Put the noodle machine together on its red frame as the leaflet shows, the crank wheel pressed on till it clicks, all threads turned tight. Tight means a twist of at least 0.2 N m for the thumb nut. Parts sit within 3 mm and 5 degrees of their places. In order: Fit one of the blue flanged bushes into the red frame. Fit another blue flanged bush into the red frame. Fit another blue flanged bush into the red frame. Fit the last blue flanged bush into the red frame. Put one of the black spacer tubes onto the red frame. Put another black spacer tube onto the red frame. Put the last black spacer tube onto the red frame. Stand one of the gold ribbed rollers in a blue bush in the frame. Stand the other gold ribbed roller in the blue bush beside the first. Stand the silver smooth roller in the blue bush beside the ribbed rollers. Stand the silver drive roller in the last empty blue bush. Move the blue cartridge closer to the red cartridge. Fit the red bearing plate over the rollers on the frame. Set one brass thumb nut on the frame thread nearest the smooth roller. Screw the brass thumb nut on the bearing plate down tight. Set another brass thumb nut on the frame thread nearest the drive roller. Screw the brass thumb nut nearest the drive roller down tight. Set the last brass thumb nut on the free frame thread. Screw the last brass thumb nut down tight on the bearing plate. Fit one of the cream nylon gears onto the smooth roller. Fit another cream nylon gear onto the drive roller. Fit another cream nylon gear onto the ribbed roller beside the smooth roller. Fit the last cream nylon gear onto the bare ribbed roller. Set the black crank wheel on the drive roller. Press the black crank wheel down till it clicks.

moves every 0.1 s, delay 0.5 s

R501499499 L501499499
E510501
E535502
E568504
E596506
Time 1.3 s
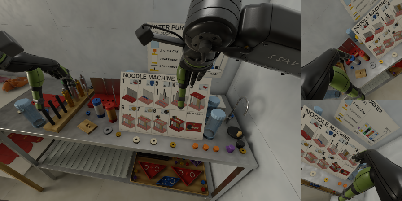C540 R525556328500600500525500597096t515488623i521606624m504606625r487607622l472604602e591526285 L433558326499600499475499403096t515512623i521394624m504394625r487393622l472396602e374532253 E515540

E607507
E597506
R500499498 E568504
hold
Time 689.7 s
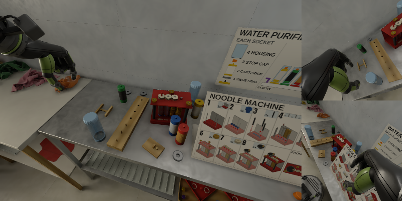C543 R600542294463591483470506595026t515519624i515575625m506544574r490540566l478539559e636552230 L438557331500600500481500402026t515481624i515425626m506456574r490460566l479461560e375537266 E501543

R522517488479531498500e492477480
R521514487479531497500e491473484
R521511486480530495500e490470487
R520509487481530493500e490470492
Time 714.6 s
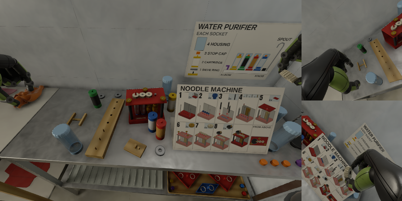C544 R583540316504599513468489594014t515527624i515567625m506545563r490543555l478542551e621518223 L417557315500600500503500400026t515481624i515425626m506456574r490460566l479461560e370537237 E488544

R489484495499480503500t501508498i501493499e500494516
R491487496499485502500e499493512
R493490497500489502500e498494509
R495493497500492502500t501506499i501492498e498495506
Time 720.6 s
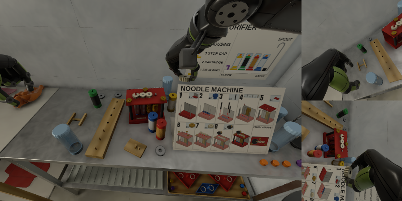C544 R528554334541589522427518566013t515528624i515567625m506545563r490543555l478542551e601515297 L417557314500600500504500400026t515481624i515425626m506456574r490460566l479461560e371536236 E488544

R497486505502506499500
R492477513504512497500
R485493523505515496500
R481519531506517497500t500510498i502490498
R480533535506518497500t500512497i502488497
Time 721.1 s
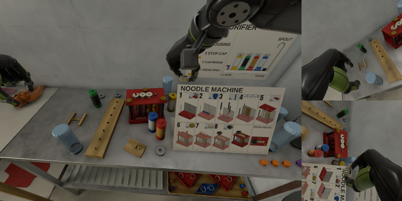C544 R528554334541589522427518566013t515528624i515567625m506545563r490543555l478542551e602515297 L417557314500600500503500400026t515481624i515425626m506456574r490460566l479461560e371536236 E488544

R480537535506517496500t500514496i502485496e455501523
R481537534506517496500t501515496i502483495
R481537533507518497500t502517495i503482494
R482538533507517497500t502519494i503480493
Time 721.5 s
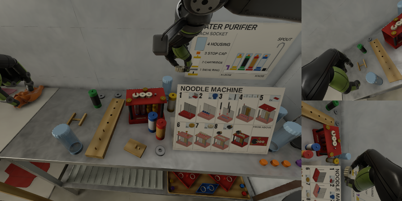C544 R524550341548586519440516578013t515528624i515567625m506545563r490543555l478542551e593510300 L417557315500600500504500400026t515481624i515425626m506456574r490460566l479461560e371536237 E488544

R483540532507517497500i503481494
R487544526507517497500
R491547519506517497500e456530513
R495543510505513497500e466527509
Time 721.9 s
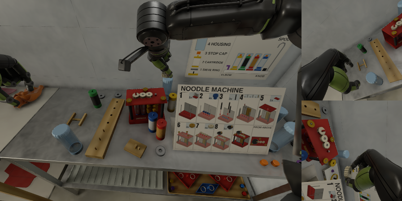C544 R516566356557582511464512592012t514529624i515566625m506545563r490543555l478542551e574510309 L417557314500600500504500400026t515481624i515425626m506456574r490460566l479461560e371536236 E488544

R499534503503508498500e479522506
R501519499502504500500t502516495i503484495
Rt502510498i502490498
Rt501508498i501492498
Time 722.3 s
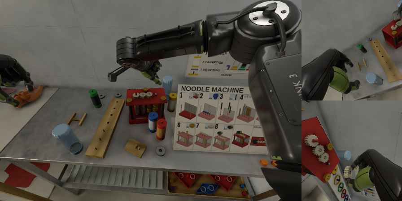C544 R509584368563578503489504599012t514529624i515566625m506545563r490543555l478542551e554520318 L417557314500600500504500400026t515481624i515425626m506456574r490460566l479461560e371536236 E488544

hold
R501500500500501500500i501491498
R502504502500507500500
R503507503500513500500
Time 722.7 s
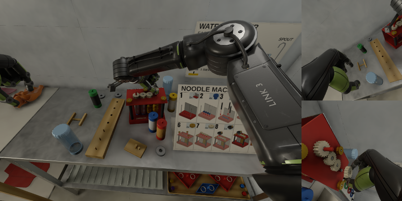C544 R508596370565576499501500600012t514529624i515566625m506545563r490543555l478542551e544529320 L417557314500600500504500400026t515481624i515425626m506456574r490460566l479461560e371536236 E488544

R503506502500510500500
R502505501500504500500
R502503500
R501504499
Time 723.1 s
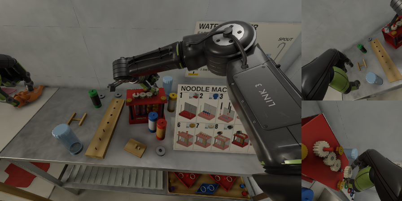C544 R508596370564576498503500600013t515528624i515567625m506545563r490543555l478542551e544529321 L417557314500600500503500400026t515481624i515425626m506456574r490460566l479461560e371536236 E488544

R501504498
R501503499
hold
hold
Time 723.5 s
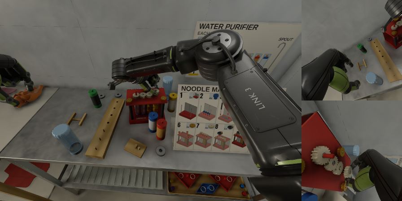C544 R509599371564576491514500599013t515528624i515567625m506545563r490543555l478542551e540533321 L417557314500600500504500400026t515481624i515425626m506456574r490460566l479461560e371536236 E488544

hold
R502505499
R502510499
R502508499
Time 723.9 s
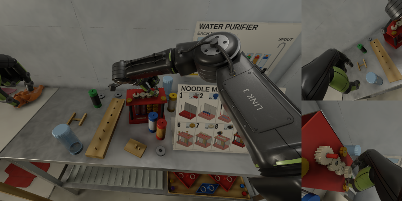C544 R509601371564576491514500599013t515528624i515567625m506545563r490543555l478542551e540535321 L417557314500600500503500400026t515481624i515425626m506456574r490460566l479461560e371536236 E488544

R501502499
Rt501511497i502489497
Rt501512497i502487497
Rt502515496i503484495
R501500499t502517495i503482494
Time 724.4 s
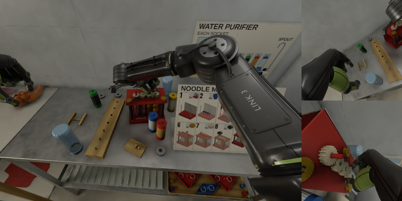C544 R509603371564576491514500599013t515528624i515567625m506545563r490543555l478542551e540536322 L417557314500600500504500400026t515481624i515425626m506456574r490460566l479461560e371536236 E488544

R501498499t502519494i503480494
R501498498i503481494
Rt502516495i503484495
Rt501510498i502490498
Rt501508498i501492498
Rt500506499i500494499
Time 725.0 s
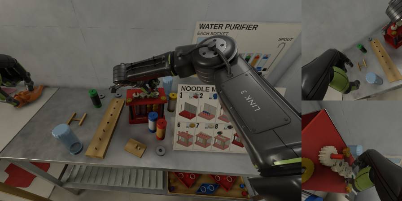C544 R509603371564576491514500599012t515528624i515566625m506545563r490543555l478542551e540536322 L417557314500600500503500400026t515481624i515425626m506456574r490460566l479461560e371536236 E488544

Rt500502499i500497499
Rt500499500i500501500
Rt500497500i501503500
Rt500496500i501504500
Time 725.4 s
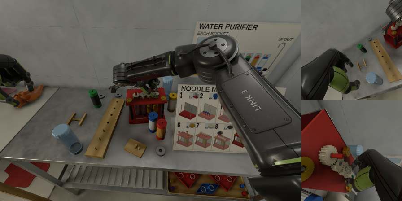C544 R509603371564576491514500599013t515528624i516567625m506545563r490543555l478542551e540536322 L417557314500600500503500400026t515481624i515425626m506456574r490460566l479461560e371536236 E488544

Rt500492500i500507500m500499505r500498504l500498504
Ri499507500m500499506r500499503l500499503
Ri499504500m500500506r500498506l501498506
Ri499500500m500500506l501500503
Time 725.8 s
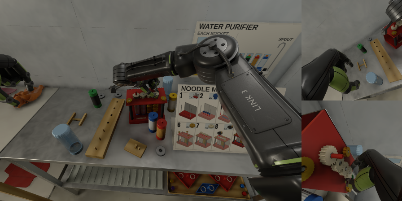C544 R509603371564576491514500599015t514527624i515568626m506545563r490543555l478542551e540536322 L417557314500600500504500400026t515481624i515425626m506456574r490460566l479461560e371536236 E488544

Ri500499500m500500505l500500503
R501497499r500500502l500500502
R501486499m500500502r500500502
R502473499500500501500r500500502e503485497
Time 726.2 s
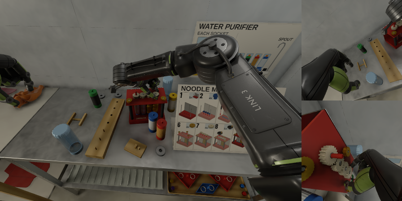C544 R509603371564576491514500599026t514519624i515576626m506544568r490542559l478540554e540536322 L417557314500600500504500400026t515481624i515425626m506456574r490460566l479461560e371536236 E488544

R504462497500498507500r500500502l501500501e519474495
R507456492500495514500r500500502e536469494
R513455485500494517500e548470492
R517458479499494517500l500500501e554474489
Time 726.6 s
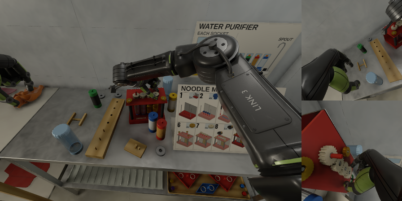C544 R509602371564576491514500599026t514518624i515575626m506544573r490540563l478540558e540536322 L417557314500600500503500400026t515481624i515425626m506456574r490460566l479461560e371536236 E488544

R520464473499494517500e556481486
R521468470499495518500e559487482
R523470467499495518500
R523470467499494517500
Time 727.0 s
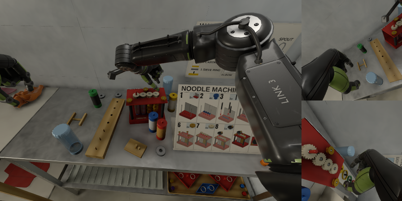C544 R510586369553584494509501600026t514518624i515575626m506544574r490540566l479540559e549526320 L417557314500600500503500400026t515481624i515425626m506456574r490460566l479461560e372536236 E488544

R524471467499494517500
R524472467499494517500
R524472467499494517500
R523474468499494517500
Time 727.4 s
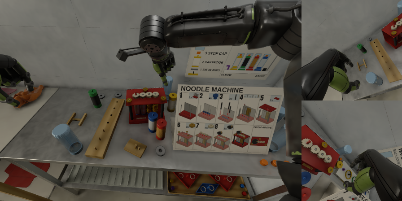C544 R517572358530595497500503600026t514518624i515575626m506544574r490540566l479540560e573517314 L417557314500600500503500400026t515481624i515425626m506456574r490460566l479461560e371536236 E488544

R520484473499495516500
R515496478499496513500e531521475
R508501488499497508500e517512484
R503500496
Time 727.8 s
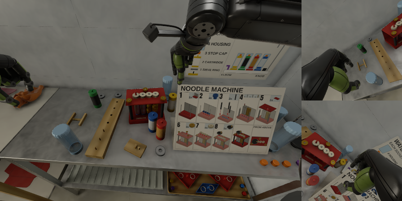C544 R526560343505600498489502599026t514518624i515575626m506544574r490540566l479540560e597519303 L417557314500600500503500400026t515481624i515425626m506456574r490460566l479461560e371536236 E488544

hold
hold
hold
hold
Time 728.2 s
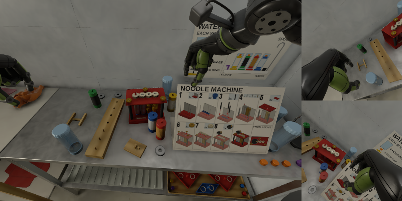C544 R532555333484599498482500598026t514518624i515575626m506544574r490540566l479540560e614527291 L417557315500600500503500400026t515481624i515425626m506456574r490460566l479461560e370536237 E488544

Ri500501500m500500501
Rt500493502i501509502m499501512
Rt500482501i504518501m498513533
Rt501475499i504523499m498541546
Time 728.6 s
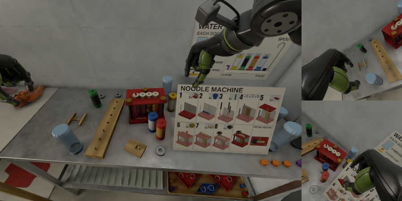C544 R532555333483598497481500598026t514518624i515575626m506544574r490540566l479540560e616529289 L417557315500600500503500400026t515481624i515425626m506456574r490460566l479461560e371536236 E488544

Rt501477498i506521497m501553537
Ri505513498m502543517
Rm502527502
hold
Rm500506499
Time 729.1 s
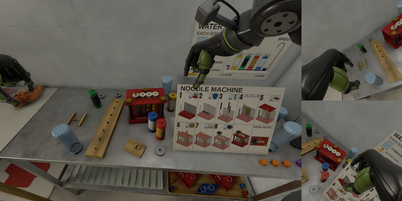C544 R532555333483598497481500598040t514511626i517585627m505545590r490540566l479540560e616529289 L417557315500600500504500400026t515481624i515425626m506456574r490460566l479461560e371536237 E488544

hold
B500500494
B500500480
B499501462
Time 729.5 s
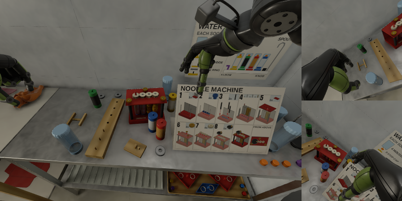C544 R532555333483598497481500598096t515488623i523605624m506601627r490540566l479540560e616529289 L417557314500600500503500400026t515481624i515425626m506456574r490460566l479461560e371536237 E488544

B499501447
B499501440
B499501439
B499501448
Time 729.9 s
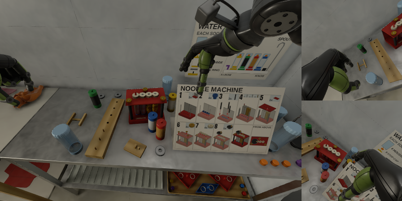C544 R532555333483598497481500598096t515488623i523606624m506606626r490540566l479540560e616529289 L417557314500600500504500400026t515481624i515425626m506456574r490460566l479461560e371536236 E488544

B500500462
B500500481
hold
hold
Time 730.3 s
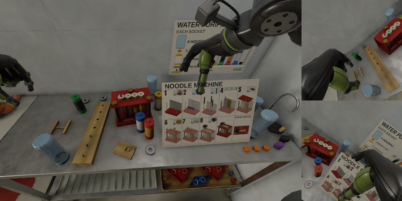C544 R532555333483598497481500598096t515488623i523606624m506606626r490540566l479540560e616529289 L417557314500600500503500400026t515481624i515425626m506456574r490460566l479461560e371536237 E488544

hold
R500499498
hold
hold
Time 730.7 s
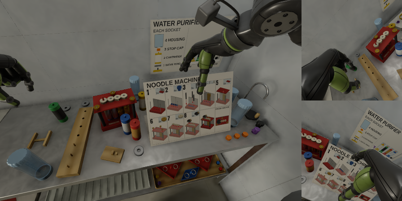C544 R532555333483598497481500598096t515488623i523606624m506606626r490540566l479540560e616529289 L417557315500600500503500400026t515481624i515425626m506456574r490460566l479461560e371536237 E488544

hold
hold
E498500
E484496
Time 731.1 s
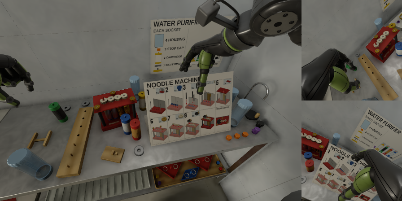C544 R532555333483598497481500598096t515488623i523606624m506606626r490540566l479540560e616529289 L417557314500600500503500400026t515481624i515425626m506456574r490460566l479461560e371536237 E488544

E461489
E440483
E437482
E454487
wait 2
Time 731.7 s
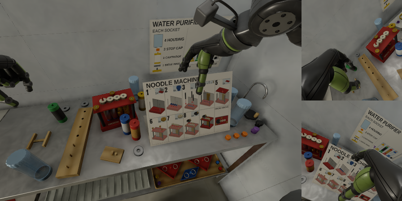C544 R531555333483598497480500598096t515488623i523606624m506606626r490540566l479540560e615529291 L416557313500600500505500400026t515481624i515425626m506456574r490460566l479461560e371536234 E487544

hold
hold
hold
hold
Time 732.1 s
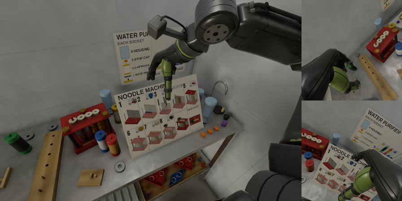C540 R506557336484598493457500590096t515488623i523606624m506606626r490540566l479540560e598530315 L399558290500600500528500404026t515481624i515425626m506456574r490460566l479461560e373538203 E474540

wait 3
R504500503500502501500
R510503510499507502500
R520507519498513503500
R530511527497520504500
R541516533496526505500
R553521536496531506500e525533484
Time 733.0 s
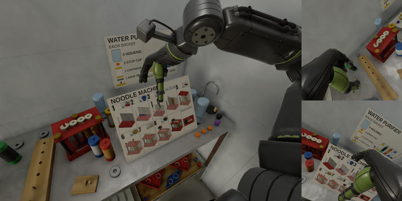C539 R502557336485598492454500589096t515488623i523606624m506606626r490540566l479540560e595530318 L397558286500600500532500405026t515481624i515425626m506456574r490460566l479461560e374538198 E472539

R565526536497535506500
R577531532497540504500
R585534525497542502500
R590535516498543501500
